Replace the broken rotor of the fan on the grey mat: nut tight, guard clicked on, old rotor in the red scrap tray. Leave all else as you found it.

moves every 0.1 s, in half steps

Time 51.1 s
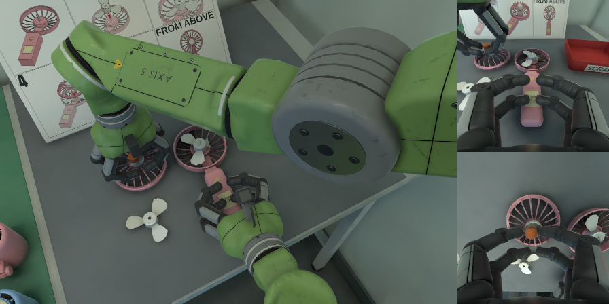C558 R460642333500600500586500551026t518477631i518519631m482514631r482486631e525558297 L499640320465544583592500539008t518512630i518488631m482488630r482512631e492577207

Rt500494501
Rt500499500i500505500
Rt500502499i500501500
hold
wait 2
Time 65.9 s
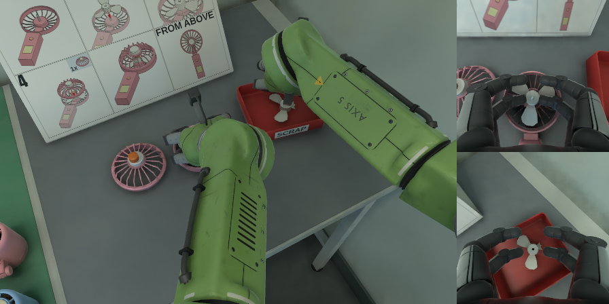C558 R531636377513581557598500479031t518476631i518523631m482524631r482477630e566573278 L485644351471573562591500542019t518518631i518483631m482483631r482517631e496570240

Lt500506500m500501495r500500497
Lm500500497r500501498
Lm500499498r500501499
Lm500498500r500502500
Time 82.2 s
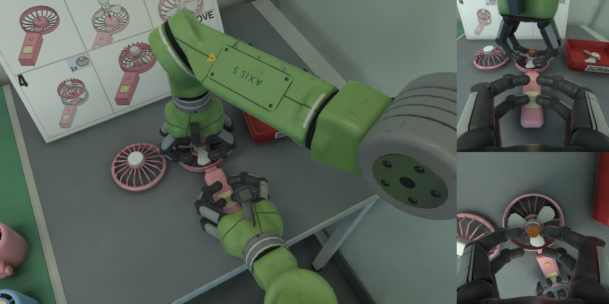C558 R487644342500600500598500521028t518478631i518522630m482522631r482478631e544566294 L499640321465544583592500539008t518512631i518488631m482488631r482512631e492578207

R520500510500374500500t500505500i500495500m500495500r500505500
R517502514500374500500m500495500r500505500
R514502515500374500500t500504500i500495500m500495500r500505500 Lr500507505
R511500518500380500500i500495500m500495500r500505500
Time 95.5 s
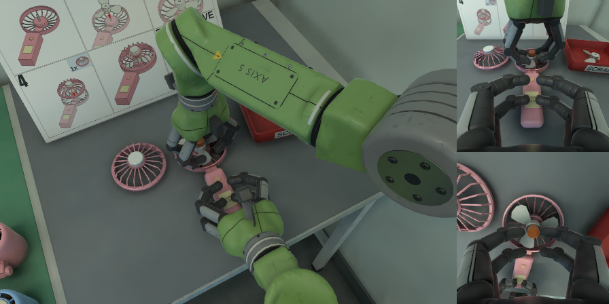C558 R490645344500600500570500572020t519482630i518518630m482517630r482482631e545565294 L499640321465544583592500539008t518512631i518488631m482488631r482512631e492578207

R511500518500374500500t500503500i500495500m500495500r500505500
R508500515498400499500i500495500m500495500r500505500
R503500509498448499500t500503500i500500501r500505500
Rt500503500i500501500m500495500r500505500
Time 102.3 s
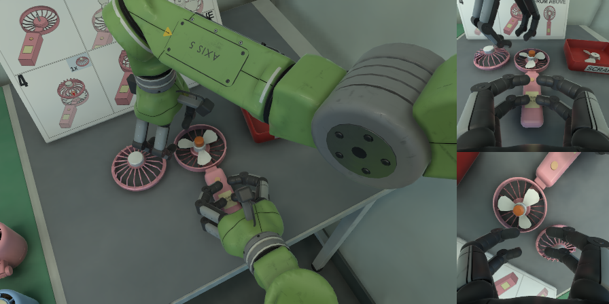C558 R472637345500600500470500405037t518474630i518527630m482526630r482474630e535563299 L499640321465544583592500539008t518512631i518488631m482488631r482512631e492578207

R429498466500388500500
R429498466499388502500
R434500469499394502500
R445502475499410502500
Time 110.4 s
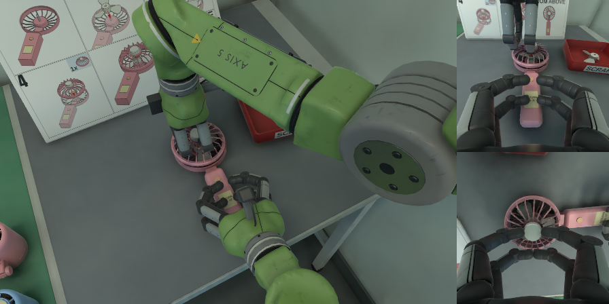C558 R482638345500600500535500406022t518481630i518519630m482507625r482493625e541566297 L499640321465544583592499539008t518512631i518488631m482488630r482514631e492578207

R504486501i500487494 Lr500500503
R502490501
Rt501509496 Lr500500503
R499500502 Lr500500503
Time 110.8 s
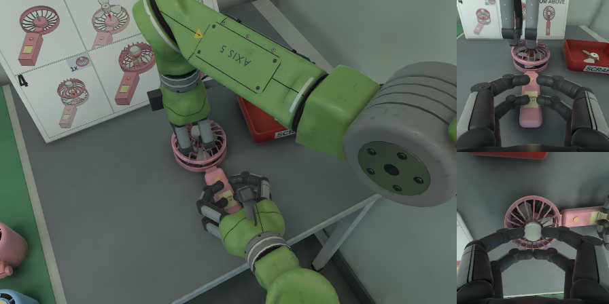C558 R483636345499600500535500406022t518481630i518520630m482507625r482493625e541565296 L499640321465544583592499539008t518512631i518488631m482488630r482514631e492578207

Lr500499503
Rm500501500r500500499
hold
Rt500508496i500488495r500499500
Rt500509495i500487494m500499500r500501500
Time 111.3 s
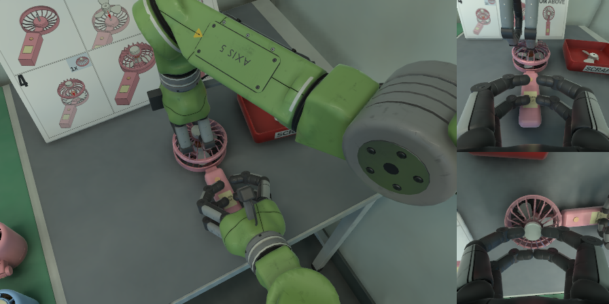C558 R483636345500600500535500406022t519481630i518520630m482508625r482493625e541565296 L499640321465544583592499539008t518512631i518488631m482489630r482513631e492578207

R498502499 Lm500501500
hold
Lr500500503
R499502502 Lm500501501
hold
R497502501
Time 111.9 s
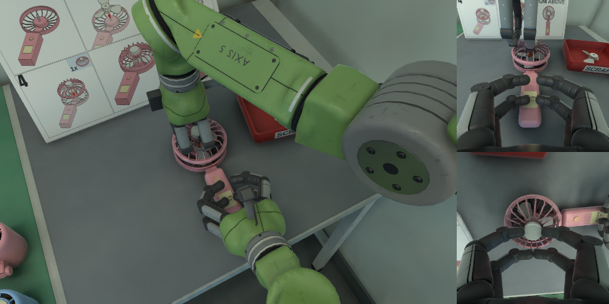C558 R483637345499600500535500406022t519482630i518520630m482507626r482493625e541565296 L500640321465544583592499539008t518512631i518488631m482489630r482512631e492578207

R496504501
R497508501
R499510502 Lm500500501r500500502
R499512502
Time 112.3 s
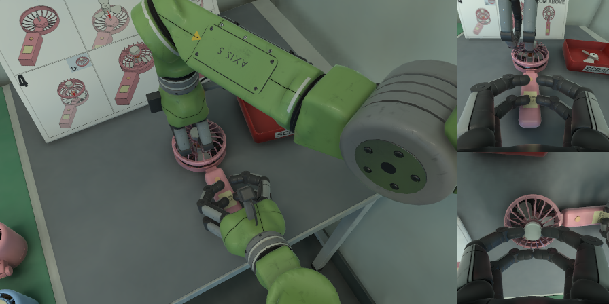C558 R482638345500600500535500406022t519482630i518520630m482507626r482493625e541565297 L500640321465544583592499539008t518512631i518488631m482489630r482512631e492578207

R497512501
R500512500
R500512500
R500512500
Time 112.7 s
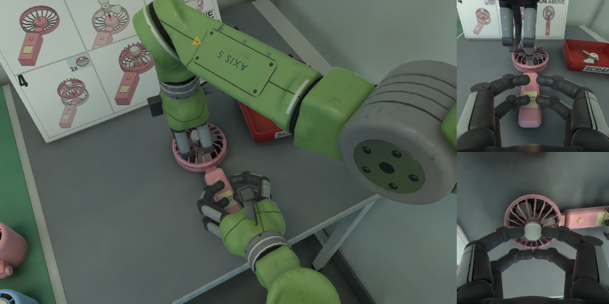C558 R482640345500600500535500406022t519481630i518520630m482507626r482493625e541566297 L500640321465544583592499539008t518512631i518488631m482489630r482512631e492578207

R499510502
R499510502 Lm500499502
R500514500i501486494m500499499
R500516500t499509496i501486495
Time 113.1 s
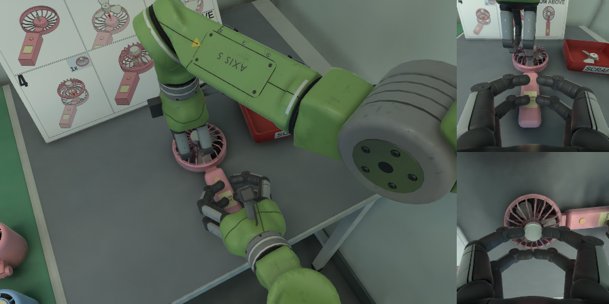C558 R482641345500600500535500406022t519482629i518520629m482507625r482493625e540565297 L500640321465544583592499539008t518512631i518488631m482489630r482512631e492578207

R500522500i501486495
R500526500i501486496 Lr500500502
R501530498
R501532498t500507498i500485496
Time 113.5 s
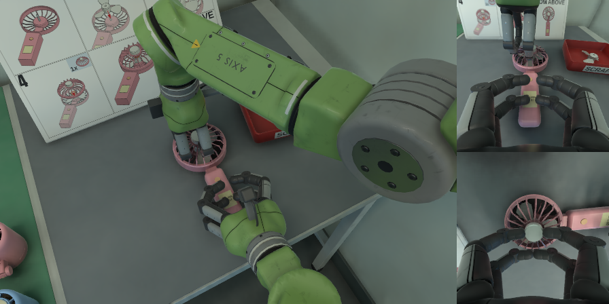C558 R482642346500600501534501406023t518483628i518521627m482507625r482493625e540565297 L500640321465543583592499539008t518512631i518488631m482488631r482512631e493578207

R501536498
R501538498
R501538496
R501538496 Lm500499501
hold
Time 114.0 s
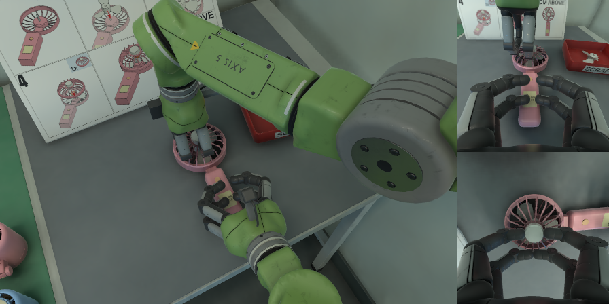C558 R482642346500600501535501406024t518483626i518522626m482507625r482493625e539565298 L500640321465543583592499539008t518512631i518488631m482488631r482512631e493578208

Lr500501501
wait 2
R501530498 Lr500501501
R501522498t500506501i500486499m500499500
R500514500t500502500i500494500 Lr500501501
R499506502t500500499i500499500m500501500r500499500 Lm500498502r500501501
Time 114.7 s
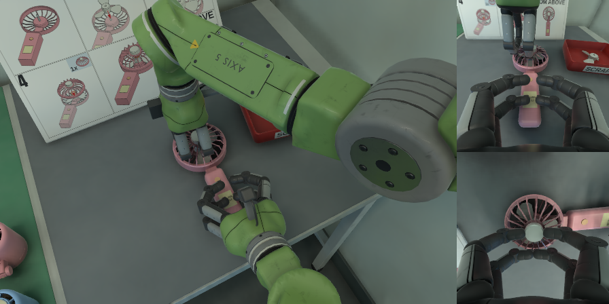C558 R482642346500600501535500406023t518483627i518522626m482507626r482493625e539565298 L500640321465543583592499539008t518512631i518488631m482489630r482512630e493578207

R499504502t500499499i500501500
Rt500498500i500502500m500502500r500498500
Rt500497500i500502500m500503500r500497500 L492520493
R499502502t500495501i500504501m500506501r500494501 L492516493
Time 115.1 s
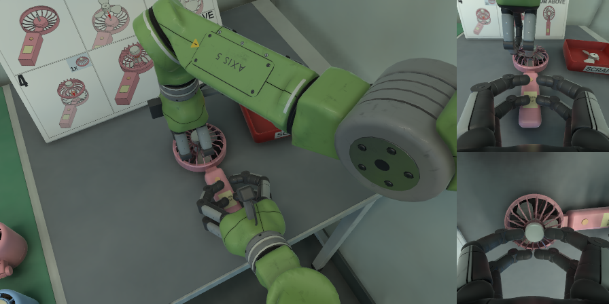C558 R482642346500600500535500406028t518480626i518524626m482510625r482490625e540566297 L499640321465544583592499539008t518512631i518488631m482489630r482513630e492578207

R499498502t500491504i500510507m500514503r500486503 L494508494m500497503
R500492500i500512509m500514504r500486504 L497496495r500500501
R501482498501500498500t500497503i500514510m500511504r500488504 L501484496r500499501
R501474496501500496500t500495502i500518512m500511502r500489502 L504470499t500502500i500498500m500496501r500500501
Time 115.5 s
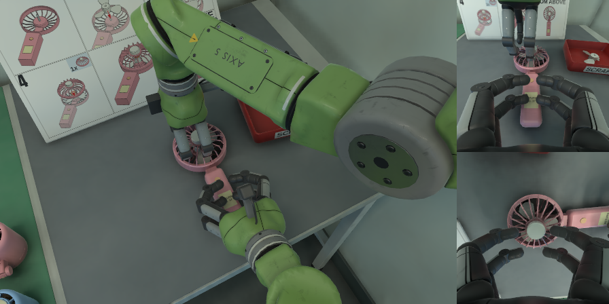C558 R482639346501600500535500406048t518473630i518536635m482524630r482476630e540565297 L499638321464545582592500540008t518512631i518488631m482486632r482513632e492578206

R505454497507500485500t500493504i500517513m500511504r500489504 L506460500t500507500i500493500m500493499r500506500
R509434499512500468500i500504506r500491504 L504456499t500509500i500491500m500493498r500508499
R511418499517500451500i500494499 L503454499
R510410501521500439500i500490494m500502501 L501454498r500504499
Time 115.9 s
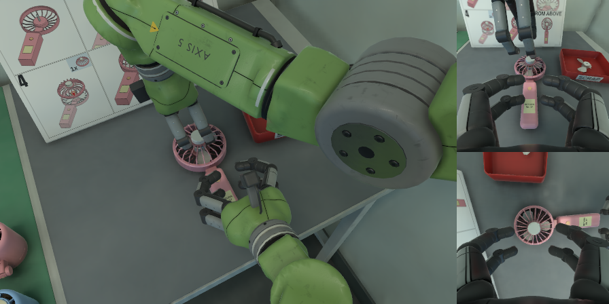C558 R485626347524597509535500406060t518466634i518542642m482533633r482466634e534560297 L500629321464544582592500540025t518521631i518480631m482480631r482520631e491577204

R506422500519500445500i500492493 L501464498
R504444499514500460500i500495494 L500474500
R505472497509500478500i500497495 L500488500
R504488499
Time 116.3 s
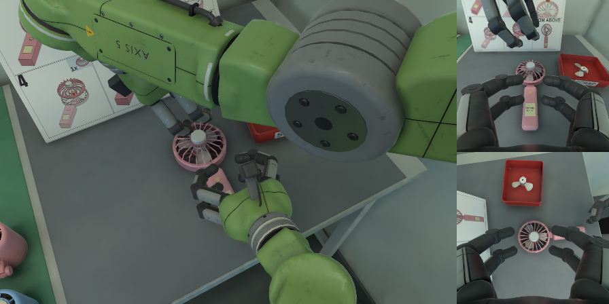C558 R486616347546587518535500406053t518465634i518535635m482534633r482466634e524551298 L500625321465544582592500540027t518521631i518479631m482479631r482521630e490576202

R504496499501500496500
hold
hold
L501500498
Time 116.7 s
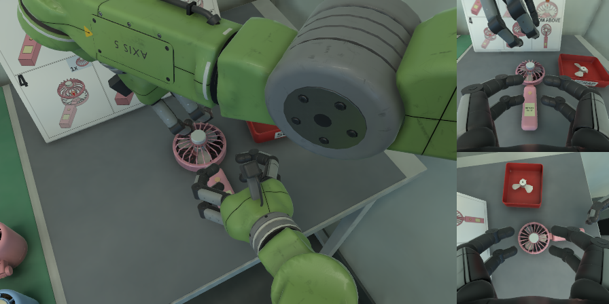C558 R486615347547586518535500406053t518465634i518535634m482534633r482466634e523551298 L500625321464544582592500540027t518521631i518479631m482479631r482521630e490576202

hold
hold
R503498497
hold
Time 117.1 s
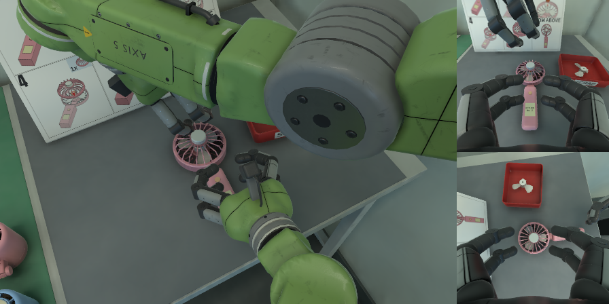C558 R486615347547586518535500406053t518465634i518535634m482534633r482466634e523551298 L500625321464544582592500540027t518521631i518479631m482479631r482521630e490576202

hold
hold
hold
hold
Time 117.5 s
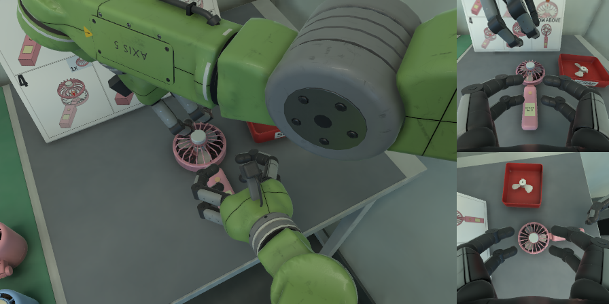C558 R486615347547586518535500406053t518465634i518535634m482534633r482466634e523551298 L500625321464544582592500540027t518521631i518479631m482479631r482521630e490576202

hold
hold
hold
hold
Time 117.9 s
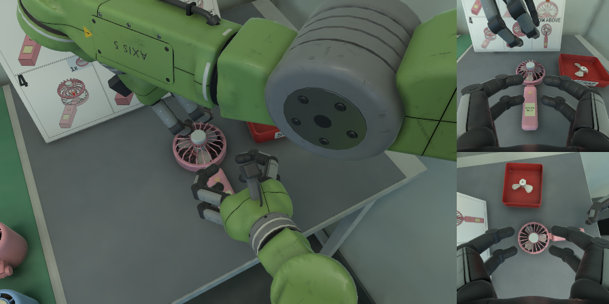C558 R486615347547586518535500406053t518465634i518535634m482534633r482466634e523551298 L500625321464544582592500540027t518521631i518479631m482479631r482521630e490576202

done
